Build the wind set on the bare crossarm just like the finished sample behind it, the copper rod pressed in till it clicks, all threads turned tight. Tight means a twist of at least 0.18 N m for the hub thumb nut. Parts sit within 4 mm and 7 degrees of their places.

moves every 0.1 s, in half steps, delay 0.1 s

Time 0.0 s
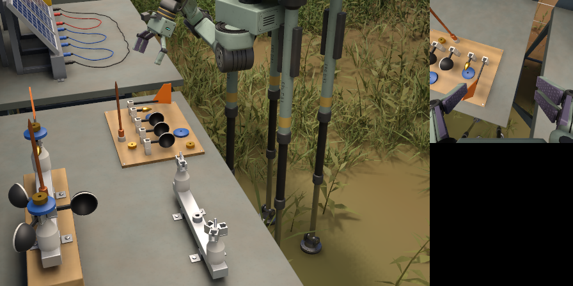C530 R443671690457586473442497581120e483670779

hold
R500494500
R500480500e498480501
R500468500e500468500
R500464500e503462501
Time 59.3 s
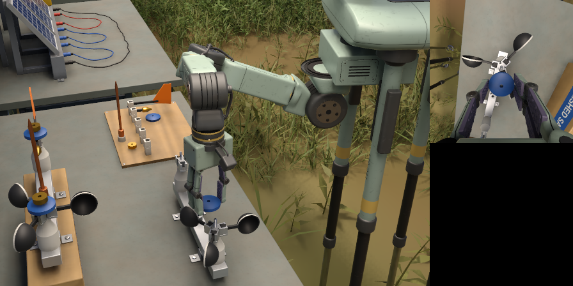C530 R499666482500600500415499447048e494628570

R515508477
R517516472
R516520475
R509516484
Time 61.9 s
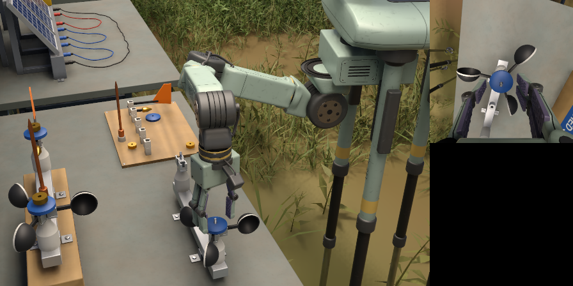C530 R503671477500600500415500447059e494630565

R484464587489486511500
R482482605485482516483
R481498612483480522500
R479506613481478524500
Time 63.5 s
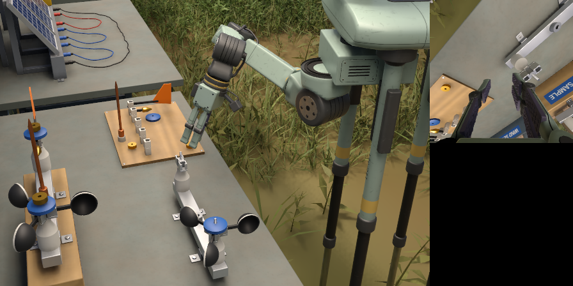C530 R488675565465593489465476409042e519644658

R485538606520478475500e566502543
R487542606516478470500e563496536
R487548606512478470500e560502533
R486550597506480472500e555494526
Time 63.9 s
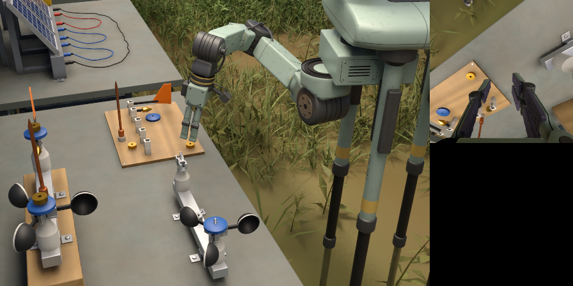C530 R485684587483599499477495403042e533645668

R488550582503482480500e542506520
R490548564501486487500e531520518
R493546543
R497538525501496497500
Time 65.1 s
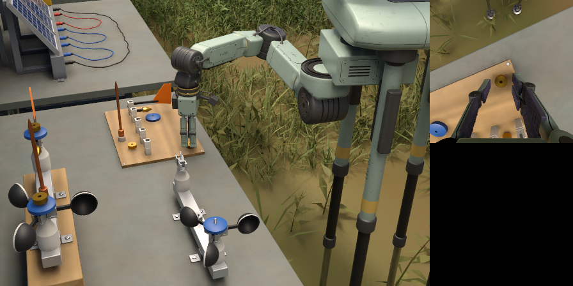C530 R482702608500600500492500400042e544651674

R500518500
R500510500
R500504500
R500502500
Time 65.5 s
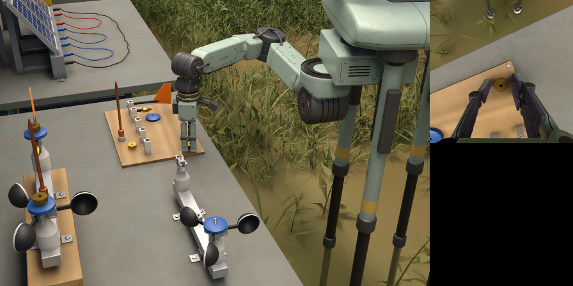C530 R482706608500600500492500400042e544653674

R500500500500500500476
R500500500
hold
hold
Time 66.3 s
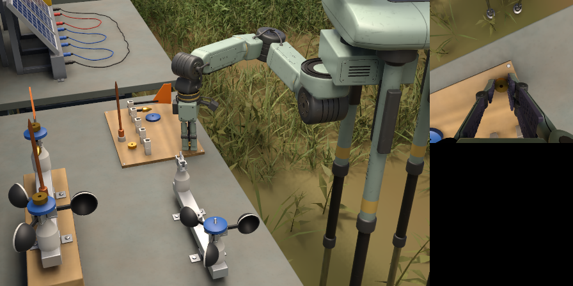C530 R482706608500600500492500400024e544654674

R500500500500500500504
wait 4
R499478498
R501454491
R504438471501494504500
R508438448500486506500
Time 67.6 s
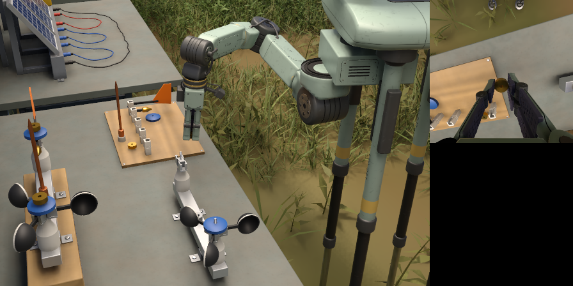C530 R484687592488599501508502400024e537644669

R509464417498470522500
R510464415498470522500
R511464410496468523500
R512466408495468521500
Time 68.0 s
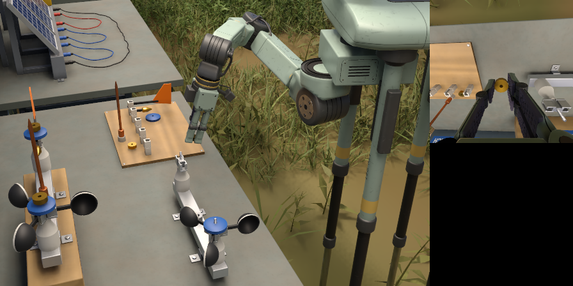C530 R486680574472596496530505405024e529639663

R512466403494466517500
R513466399496464517500
R514466396496464512500
R515468394497464508500
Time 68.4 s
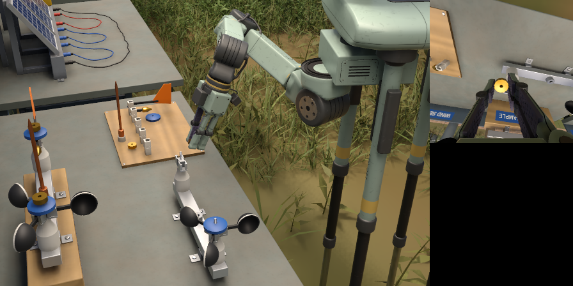C530 R489672553462591485552507415024e518633653

R515470394499464503500
R518472395503464501500e430500407
R518474395505464496500e430506396
R517476393510464492500e443492389
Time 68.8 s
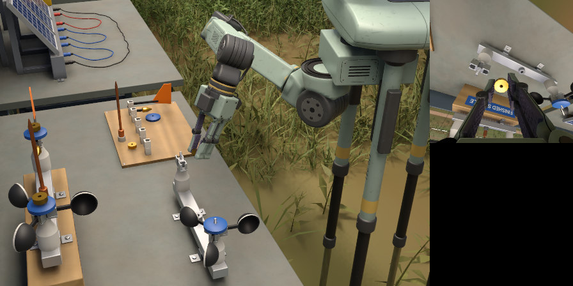C530 R493666531466591476572509431024e505629636

R516478397514466491500
R516480402515468490500e460496378
R514484409517470487500e462514373
R514488409518470487500e475508373
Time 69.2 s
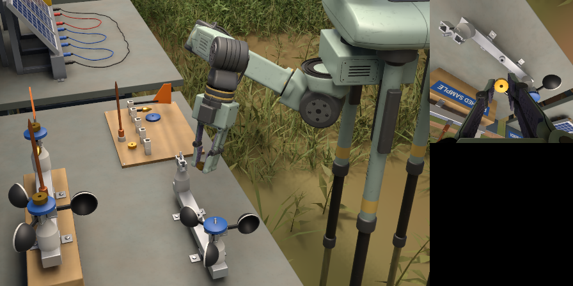C530 R496661510479596479587508452024e495627611

R515490411518470487500
R517492414519472488500
R515496417519472488500
R513502418517472489500
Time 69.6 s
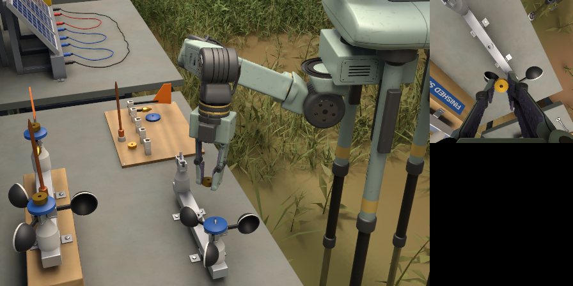C530 R499660491493599491596504473024e492628584

R513508422514476491500
R510516432509484495500
R506524453504490499500
R504530471
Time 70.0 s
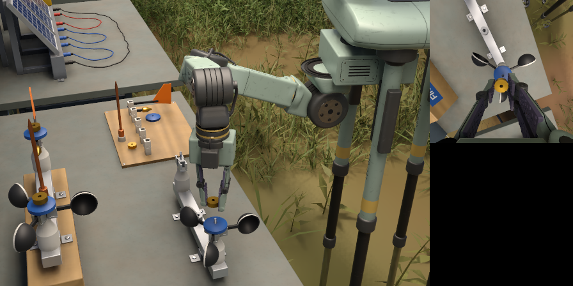C530 R502662475500600500599500488024e496629562

R499520487
hold
R501500502
hold
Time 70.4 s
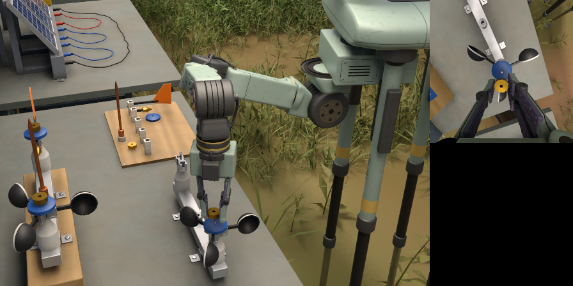C530 R502665473500600500599500489024e496631559

hold
R501504508
R501508515
R503514518
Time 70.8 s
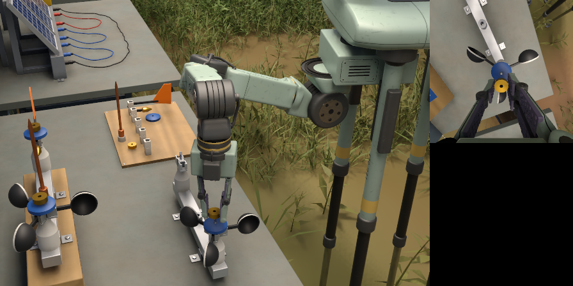C530 R502666474500600500599500489024e496631560

R504518516
R502518510
R500512504
R501510502
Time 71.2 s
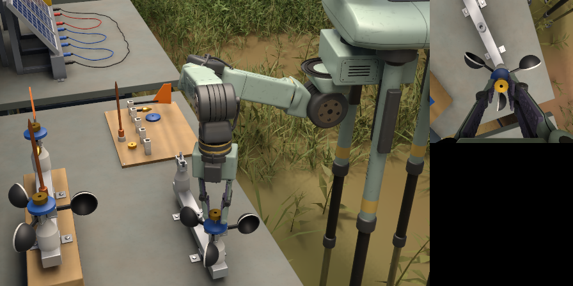C530 R502669477500600500599500489024e494633563

R500510500
R500508500
hold
hold
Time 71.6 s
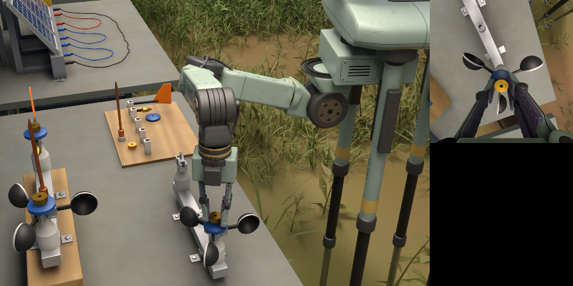C530 R502671477500600500599500489024e493634564

hold
R500502500500538500500
R500504500500578500500
R502504499500600500500
R502504499500610500500
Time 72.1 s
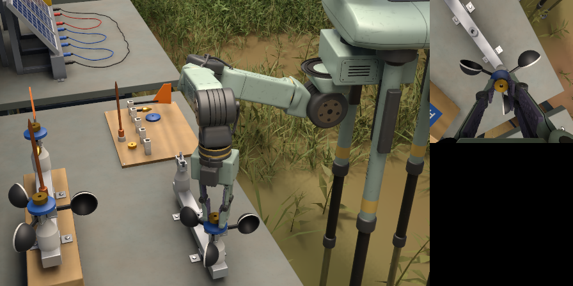C530 R502671477500600500593500463024e494632564

R502504499500614500500
R502504499500616500500
R502504499500618500500e506484504
R502504499500616500500e503494501
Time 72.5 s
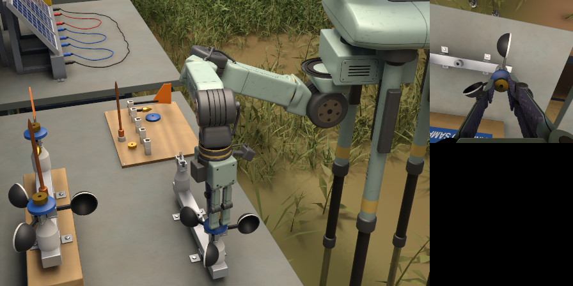C530 R503671477500600500537500407024e495627565

R502504499500616500500
R502504499500614500500e500502500
R502504499500616500500
R502504499500614500500e497506499
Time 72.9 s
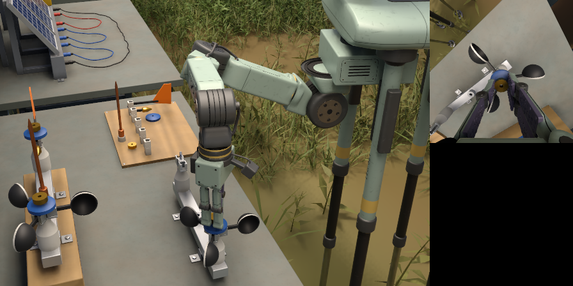C530 R503672477500600500456500410024e496626565

R502504499500614500500e497506499
R502504499500616500500e498502501
R502504499500616500500e497506499
R502504499500616500500
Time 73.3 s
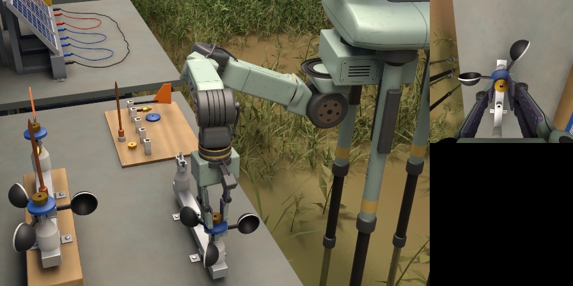C530 R502672477500600500404500472024e496626565

R502504499500614500500e500500500
R502504499500616500500e498504501
R502504499500616500500e500502500
R502504499500616500500e498504501
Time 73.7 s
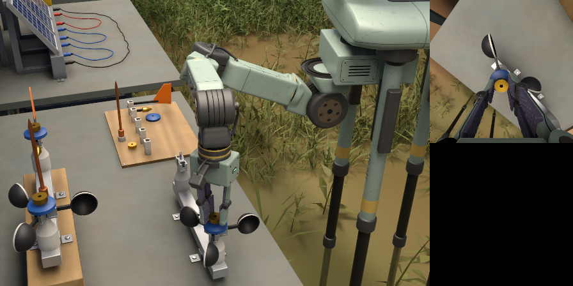C530 R502672477500600500415500553024e496626565

R502504499500614500500
R502504499500616500500e497506497
R502504499501614502500e499506496
R502504499500614500500e502498499
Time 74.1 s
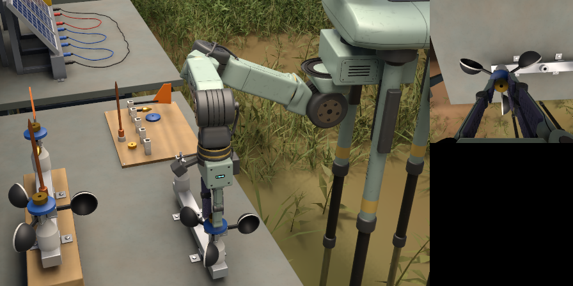C530 R502672477500600500484500599024e496626566

R502504499500614500500e499502498
R501504497500616500500
R501504497500616500500
R502504499500608500510
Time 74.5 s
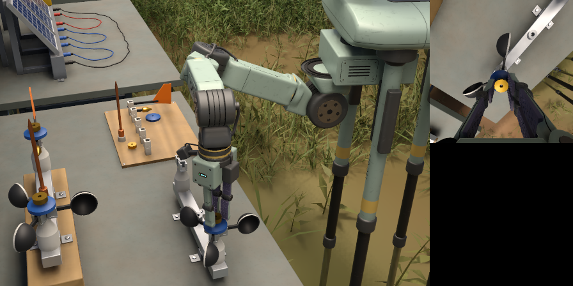C530 R502672477500600500562500578024e496625566

R502504499500568500500e506488504
R500504500500528500500
hold
hold
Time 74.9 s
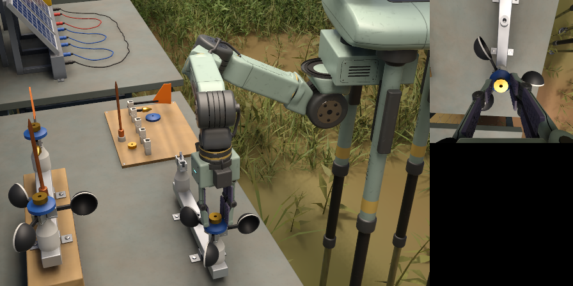C530 R503672477500600500593500537035e498622566

hold
R500500500500450500500
R500500500500400500500
R500500500500376500500
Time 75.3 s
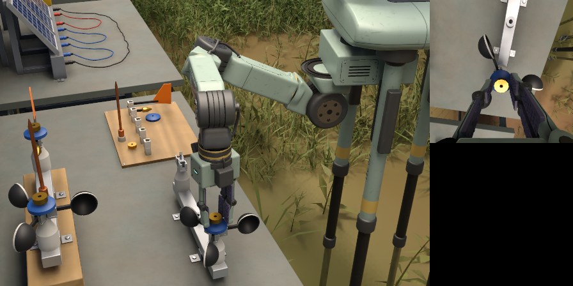C530 R503672477500600500582500558035e497623566

R499500498500378500500
R501500497500376500500
R502500499500374500500
R500500500500376500500e489532489
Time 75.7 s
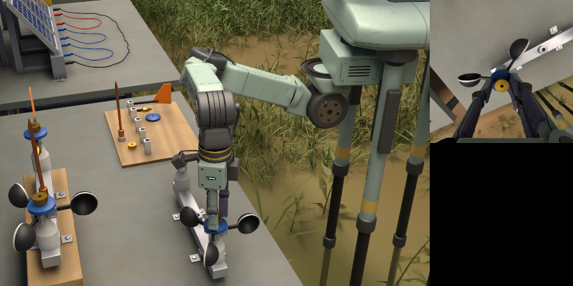C530 R503672477500600500506500600035e495629565

R500502500500378500500
R500502500500380500500
R500500500500378500500
R500500500500376500500e500500496
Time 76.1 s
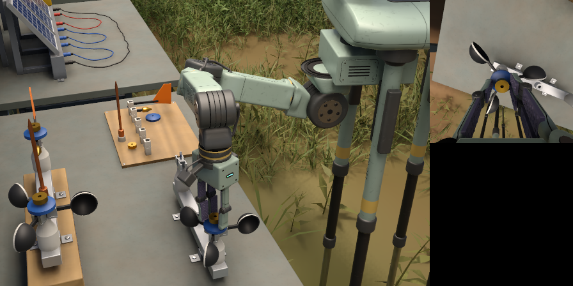C530 R503672477500600500426500567035e493635563

R502500499500378500500
R501500502500376500500
R501500502500376500500e501496502
R500500500500378500500
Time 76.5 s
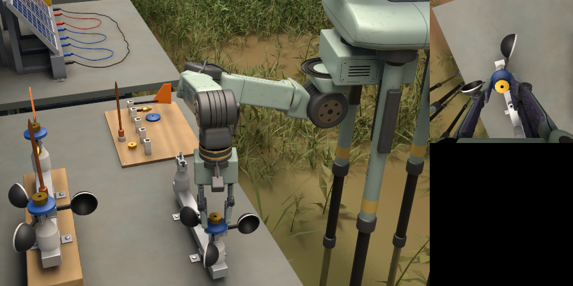C530 R503672477500600500401500483035e493637563

R500498500500378500500e499502498
R500500500500376500500e503492501
R500502500500378500500
R501500502500374500500
